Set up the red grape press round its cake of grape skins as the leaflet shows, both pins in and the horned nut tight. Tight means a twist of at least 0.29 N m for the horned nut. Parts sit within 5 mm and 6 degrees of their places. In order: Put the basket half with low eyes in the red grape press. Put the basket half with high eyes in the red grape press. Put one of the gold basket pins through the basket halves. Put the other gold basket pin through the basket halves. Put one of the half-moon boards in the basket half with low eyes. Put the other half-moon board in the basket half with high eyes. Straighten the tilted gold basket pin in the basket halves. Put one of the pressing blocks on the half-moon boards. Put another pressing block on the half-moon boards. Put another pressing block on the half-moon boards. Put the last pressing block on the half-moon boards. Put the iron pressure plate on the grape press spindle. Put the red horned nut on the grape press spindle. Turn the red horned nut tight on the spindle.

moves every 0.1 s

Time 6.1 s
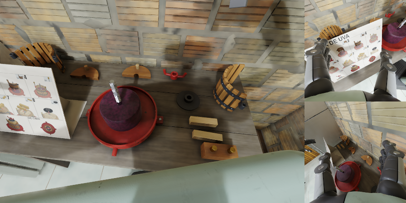C558 R522532354424533555564525573126t500425645i523574647m500574647r477574647e629557296 L361567307540555573582514444126t500576645i523426647m500426647r477426647e366545186

R501499499 L501499499
R501498499 L501498499
R501495499e500496500 L501495499e500496501
R501491499e500492500 L501490499e500491501
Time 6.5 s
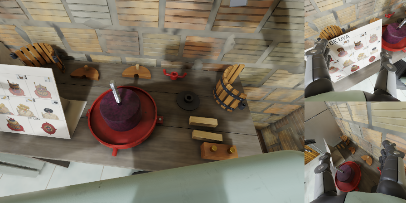C558 R522531354424533555564525573126t500425645i523574647m500574647r477574647e629557297 L361567307540555573582514444126t500576645i523426647m500426647r477426647e366546186

R501487498e500487500 L501486499e500486501
R501483498e500484500 L501483499e500483501
R501479499e499481501 L501479499e499481501
R501476499e498478502 L501475499e499479502
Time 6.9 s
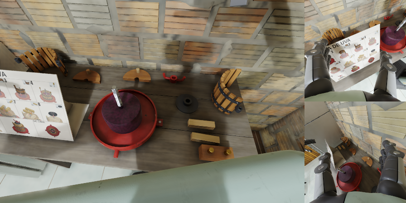C558 R522531354424533555564525573126t500425645i523574647m500574647r477574647e629558297 L361566307540555573582514444126t500576645i523426647m500426647r477426647e365547186

R501474499e498476503 L500473499e499477502
R501475499e499477502 L501475499e499478501
R501478499e499480501 L501478499e499480500
R501481499e500482500 L501480499e500481501
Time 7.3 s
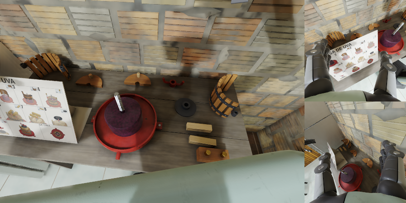C558 R522530354424533555564525573126t500425645i523574647m500574647r477574647e628556298 L361565307540555573582514444126t500576645i523426647m500426647r477426647e365546187

R501484499e500484499 L501483499e500483500
R501484499e500484500 L501483499e499484500
R501480499e499482501 L501480499e499482501
R501478499e499480501 L501478499e499479501
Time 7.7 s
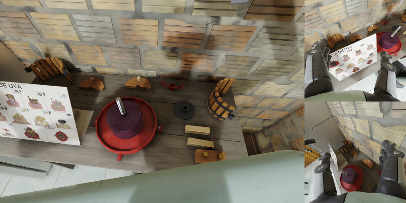C558 R522530354424533555564525573126t500425645i523574647m500574647r477574647e628557298 L361565307540555573582514444126t500576645i523426647m500426647r477426647e365547187

R501477499e500478500 L501477499e500478501
R501482498e501482499 L501483499e500482501
R502483498e500484499 L501483498e500483500
R501480499e500482500 L501479499e499480500
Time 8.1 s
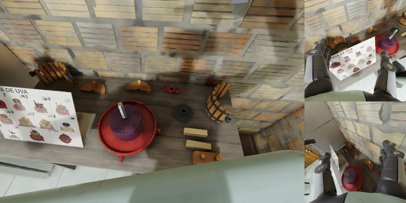C558 R522530354424533555564525573126t500425645i523574647m500574647r477574647e629557297 L361566307540555573582514444126t500576645i523426647m500426647r477426647e365547187

R501478499e500478500 L501477499e500477501
R501479499e500480500 L501479499e500479501
R501480499e499482501 L501480499e499482500
R501481499e499483501 L501480499e499482501
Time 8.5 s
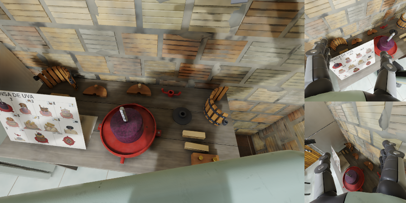C558 R522530354424533555564525573126t500425645i523574647m500574647r477574647e628557297 L361565307540555573582514444126t500576645i523426647m500426647r477426647e365546187

R501480499e500481500 L501479499e499481501
R501479498e500480500 L501479499e500479501
R502480498e500481500 L501481498e500480500
R502480499e500481500 L501479498e500480501
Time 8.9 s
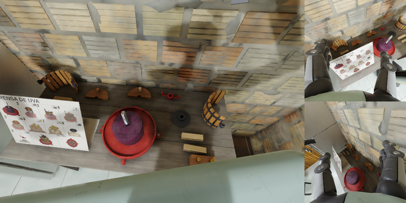C558 R522530354424533555564525573126t500425645i523574647m500574647r477574647e628557297 L361566307540555573582514444126t500576645i523426647m500426647r477426647e365546186

R501479499e500480500 L501477499e499479501
R501477499e500478500 L501477499e499478501
R501477498e500478501 L501477499e499478501
R501478498e500479500 L501479499e500479501
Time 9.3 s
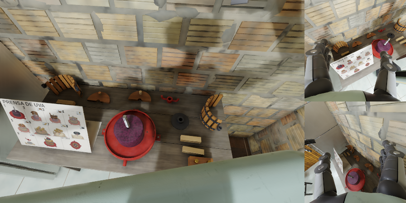C558 R522530354424533555564525573126t500425645i523574647m500574647r477574647e628557297 L361565307540555573582514444126t500576645i523426647m500426647r477426647e365546187

R501480499e500481500 L501480499e499480500
R501482499e501482499 L501481499e499479499
R501485499e502483497 L501485499e500480499
R502489498e502488497 L501490498e500487500
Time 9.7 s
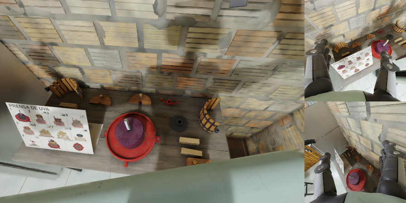C558 R522532354424533555564525573126t500425645i523574647m500574647r477574647e629557297 L361568307540555573582514444126t500576645i523426647m500426647r477426647e366546186

R502494498e500495499 L501493499e500494501
hold
hold
hold
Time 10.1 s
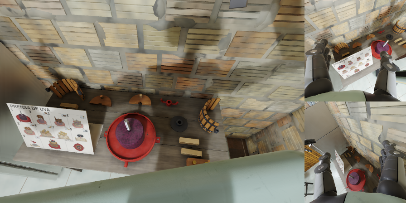C558 R522532354424533555564525573126t500425645i523574647m500574647r477574647e629557296 L361567307540555573582514444126t500576645i523426647m500426647r477426647e366545186

hold
L502498498
R504504499496501501500t500503500i500497500m500497500r500497500
R509516500488504503500t500506500i500494500m500494500r500494500
R515528502482506504500t500509500i500491500m500491500r500491500
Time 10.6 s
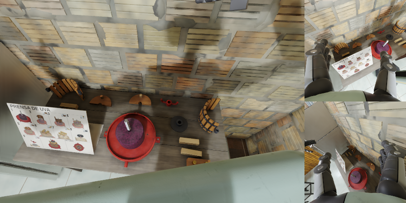C558 R524535354424536554565532569125t500428645i523570647m500570647r477570647e630557295 L361567307540555573582514444126t500576645i523426647m500426647r477426647e366545186

R521539503478507503500t500510500i500490500m500490500r500490500
R524545504477506501500t500510500i500490500m500490500r500490500
R525546504479506498500t500508499i500489499m500489499r500489499
R524547504482505497500t500506499i500489499m500489499r500489499
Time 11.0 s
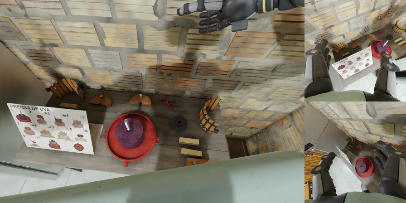C558 R533555356429552547570553548100t500439646i523557647m500557647r477557647e634559288 L361567307540555573582514444126t500576645i523426647m500426647r477426647e365545186

R524547504483505496500t500506500i500489500m500489500r500489500
R524546504484505495500t500507500i500490500m500490500r500490500
R524547504484505494500t500508499i500489500m500489500r500489500e500501500
R523548504485504493500t500509500i500489500m500489500r500489500e499500502
